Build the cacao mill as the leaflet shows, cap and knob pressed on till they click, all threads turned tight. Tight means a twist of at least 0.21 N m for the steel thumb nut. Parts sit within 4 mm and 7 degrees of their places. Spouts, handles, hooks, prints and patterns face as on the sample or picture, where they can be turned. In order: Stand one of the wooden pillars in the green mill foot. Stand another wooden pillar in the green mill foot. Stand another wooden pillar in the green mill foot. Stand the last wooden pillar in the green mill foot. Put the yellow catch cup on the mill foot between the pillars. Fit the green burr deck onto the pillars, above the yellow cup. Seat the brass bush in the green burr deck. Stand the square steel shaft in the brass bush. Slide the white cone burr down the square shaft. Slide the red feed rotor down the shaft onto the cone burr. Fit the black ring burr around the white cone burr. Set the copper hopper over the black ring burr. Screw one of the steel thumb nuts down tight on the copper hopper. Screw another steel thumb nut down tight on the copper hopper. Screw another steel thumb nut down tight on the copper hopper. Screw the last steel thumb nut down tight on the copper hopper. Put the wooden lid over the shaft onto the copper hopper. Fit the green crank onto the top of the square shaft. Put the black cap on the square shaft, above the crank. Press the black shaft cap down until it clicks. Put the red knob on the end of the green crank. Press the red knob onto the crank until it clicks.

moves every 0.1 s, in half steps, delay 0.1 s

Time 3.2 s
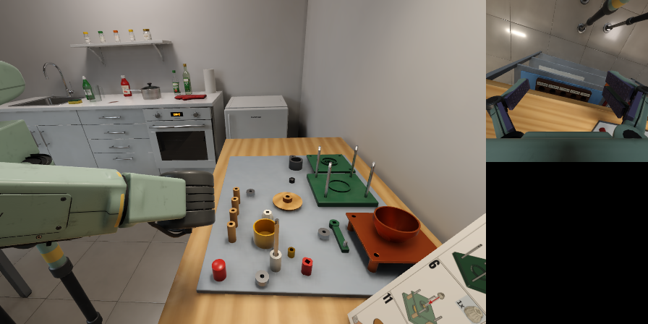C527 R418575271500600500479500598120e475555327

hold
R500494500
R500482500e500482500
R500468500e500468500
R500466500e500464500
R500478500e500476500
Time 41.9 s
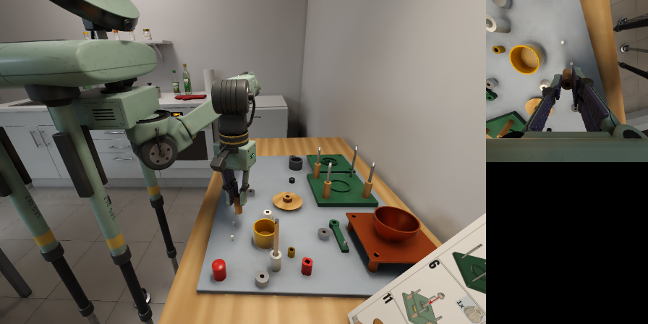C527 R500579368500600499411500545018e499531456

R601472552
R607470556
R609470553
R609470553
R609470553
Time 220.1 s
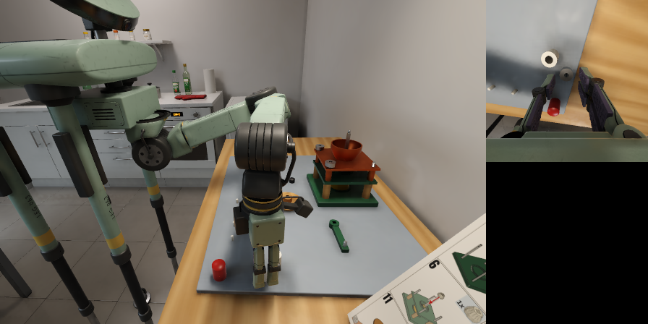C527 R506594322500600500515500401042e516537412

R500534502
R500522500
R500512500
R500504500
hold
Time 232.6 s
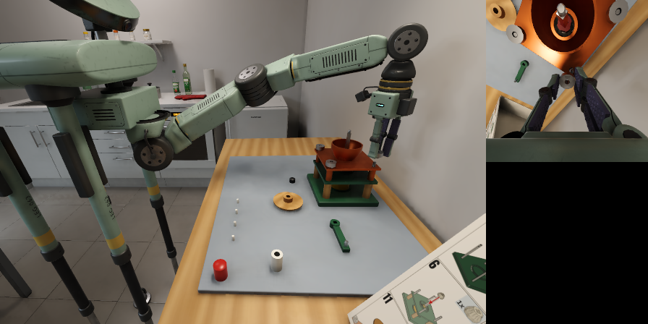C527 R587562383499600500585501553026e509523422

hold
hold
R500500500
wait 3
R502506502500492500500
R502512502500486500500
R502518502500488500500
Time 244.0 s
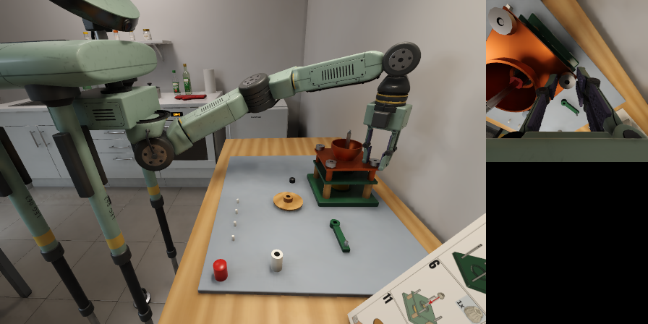C527 R588569384500600500582500442033e511528426

R500500500500372500500
R500500502500374500500
R500500500500370500500
R500498500500382500484
R500500498500424500500
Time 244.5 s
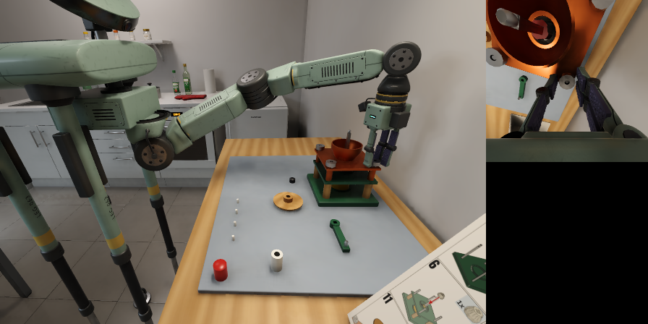C527 R588568384500600500588500547033e510526425

R500500500500470500500
hold
hold
R500500500
hold
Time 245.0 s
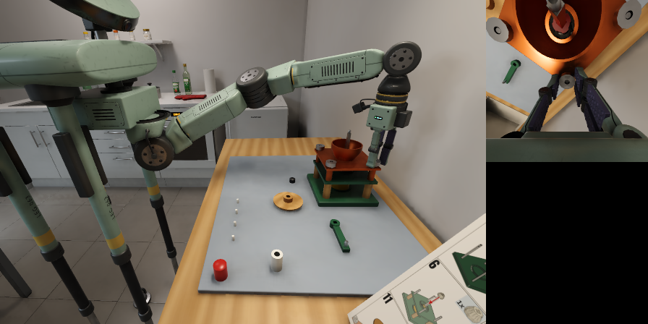C527 R588568384500600500581500559026e509525425

hold
R500500500500550500500
R500500500500600500500
R500500500500626500500
R500500500500626500500
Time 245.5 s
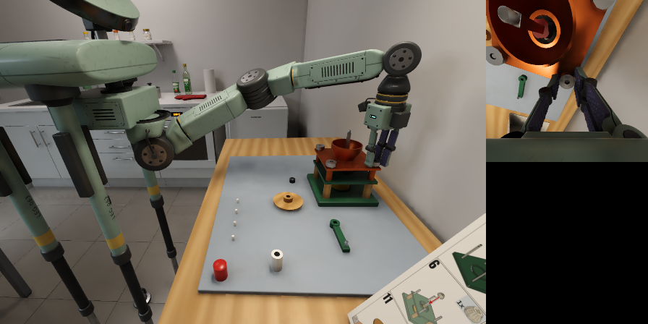C527 R588568384500600500600500508026e510527425

R500500500500628500500
R500500500500628500500
R500500500500630500500
R500500500500626500500
R500500500500626500500
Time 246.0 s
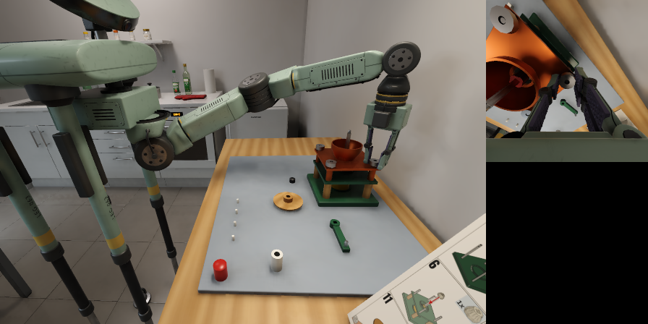C527 R588568384500600500551500414026e511529426

R500500500500628502500
R498500500500624502500
R498500500500628500500
R498500500500628500500
R498500500500628500500
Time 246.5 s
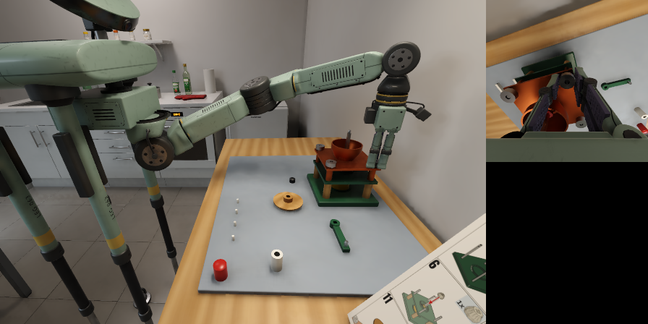C527 R588568384500600500437500423026e512532427

R498500500500626500500
R498500500500628500500
R498500500500626500500
R500500500500626500500
R498502500500628500500
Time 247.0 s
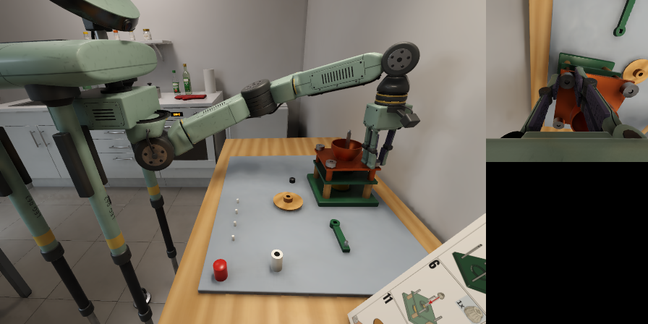C527 R588569384500600499401500513026e513534427

R498502500500626500500
R498502500500626500500
R498502500500618500510
R500500500500578500507
R500500500500534500500
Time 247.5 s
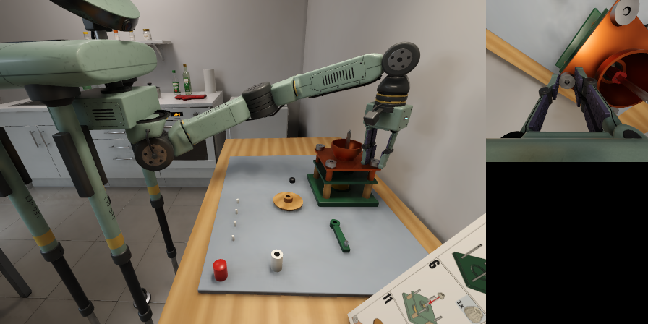C527 R588569384500600500456500590030e513535427

R500500500
R500500500500492500500
R500500500500448500500
R500500500500404500500
R500500500500380500500
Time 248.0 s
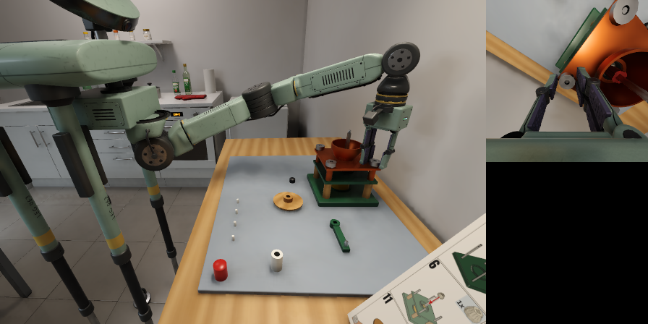C527 R588569384500600500432500573033e513535427

R500500500500372500500
R500500500500372500500
R500500502500374500500
R500500502500376500500
R500500500500374500500
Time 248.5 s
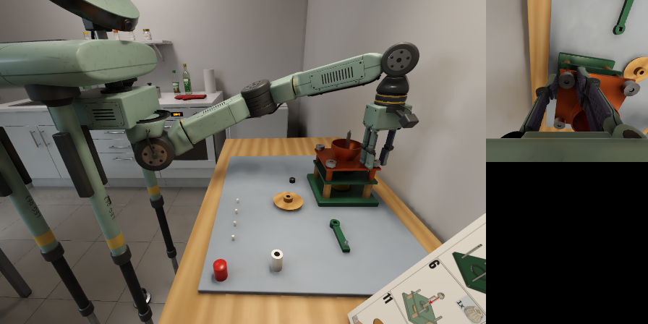C527 R588569384500600500404500471033e512533427

R500500498500372500500
R500500500500374500500
R500500500500372500500
R500500502500372500500
R500500500500372500500
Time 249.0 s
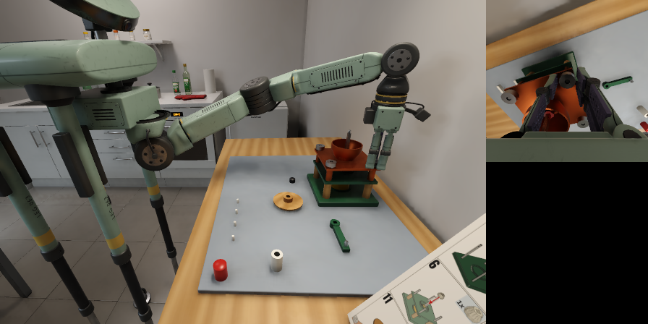C527 R588569384500600500496500400033e512531427

R500500500500374500500
R500500500500374500500
R500500500500372500500
R500500500500372500500
R500500500500374500500
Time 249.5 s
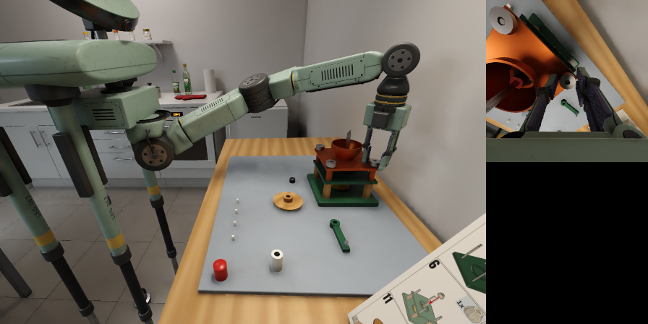C527 R588569384500600500588500452033e511529426

R500498500500374500500
R500498500500372500500
R500500500500374500500
R498500500500380500484
R498500500500422500500
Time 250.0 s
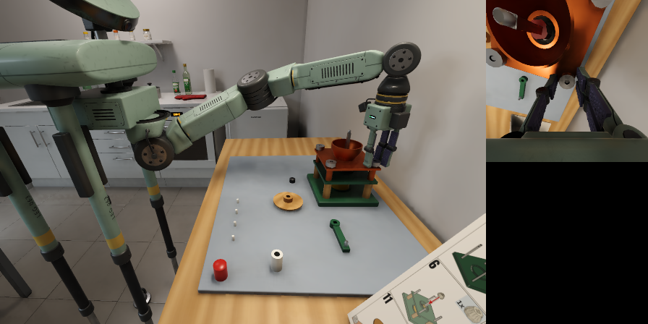C527 R588569384500600500588500547032e510526425

R500500500
R500500500500494500500
hold
hold
hold
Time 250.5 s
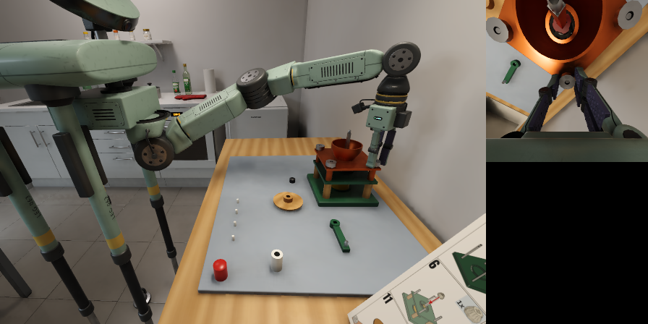C527 R588569384500600500581500559026e510526425

hold
R500500500500550500500
R500502500500600500500
R500502500500626500500
R500502500500628500500
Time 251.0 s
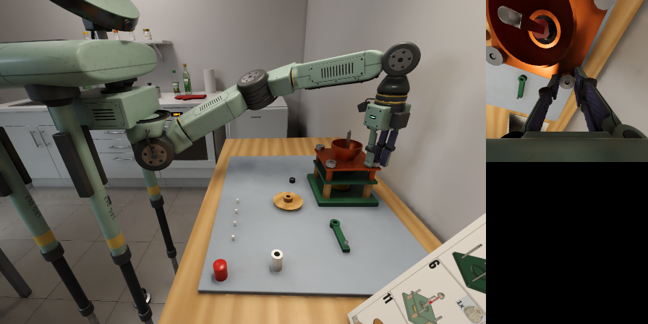C527 R588569384500600500600500497026e510527426

R500502500500628500500
R500502500500630500500
R500502498500630502500
R500502498500628502500
R500502498500626500500
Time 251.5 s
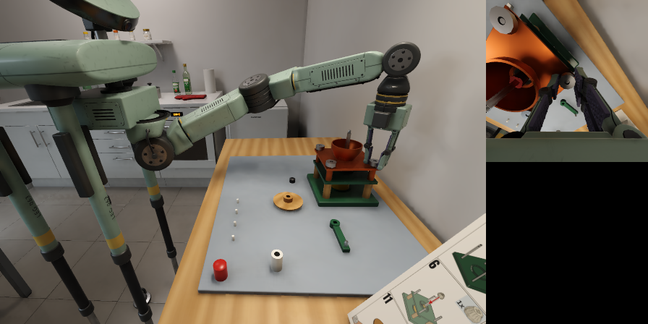C527 R588569384500600500550500414026e511530426

R498502500500626500500
R498502500500628500500
R498502500500626502500
R498502500500626502500
R498502500500628500500
